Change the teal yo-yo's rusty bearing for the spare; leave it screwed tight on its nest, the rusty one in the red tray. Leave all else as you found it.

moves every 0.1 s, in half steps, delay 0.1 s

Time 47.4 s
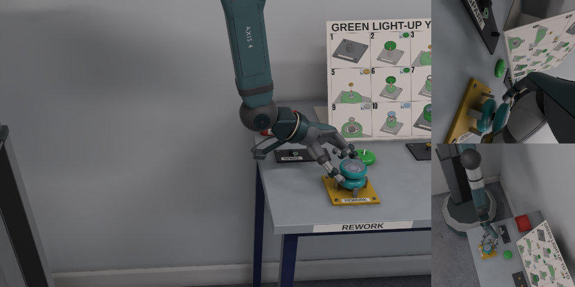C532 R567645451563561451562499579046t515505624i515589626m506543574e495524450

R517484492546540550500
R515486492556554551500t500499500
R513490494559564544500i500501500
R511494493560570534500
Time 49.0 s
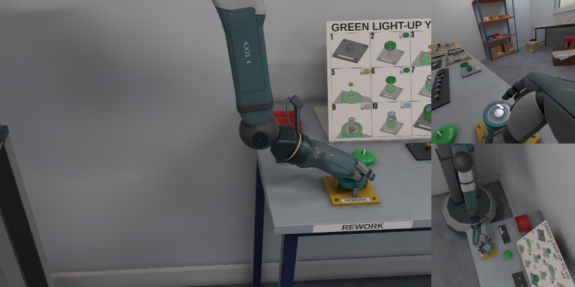C532 R567643449558561554567501426046t515505624i515589626m506543574e494528440

R500502500500500500500
R500500500t500505500i500496500
R500500500498498502500
R502500500496498503500i500496500
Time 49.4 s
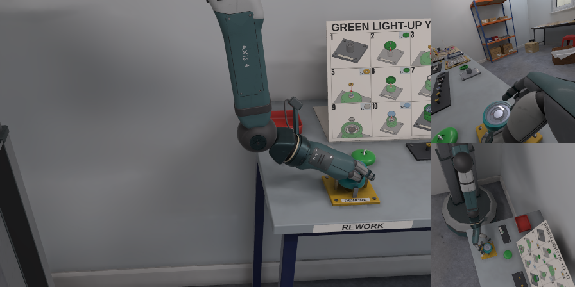C532 R568643448559560554567501426043t515507624i515587626m506543574e494529440

R502498500496498503500t500504500i500496500
R500498500496498503500t500504500i500496500
R500500500496498503500t500504500i500496500
R502500500498498504500t500503500i500496500
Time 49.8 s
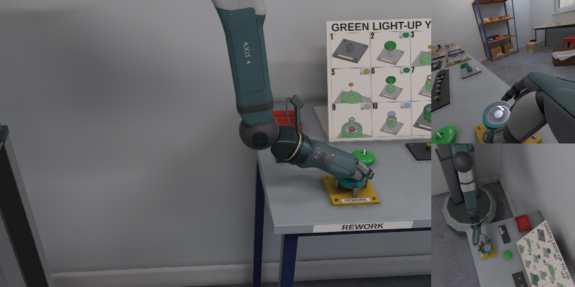C532 R568643448557562553568500427037t515511624i515583626m506543575e494528440

R502498500498498504500t500498500i500495500
R500498500498498504500t500502500i500498500
R500500500496498503500t500508499i500494499m500500498
R502498500491494507500t501514499i501489499m500500497
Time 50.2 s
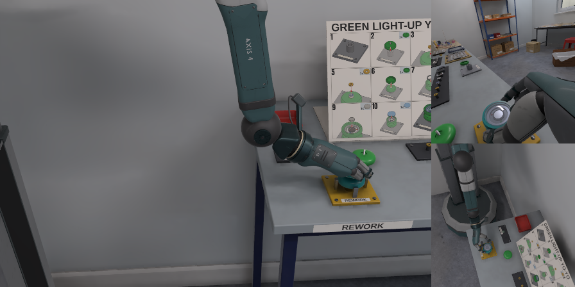C532 R568643448554566553569500428035t515511624i515580626m506543575e495526440

R507494505469476526500t500514499i501488499m500500497
R511492505444454545500t500515498i501486498m500500497
R511492507432436544500m500500497
R511494509431424536500m500500497
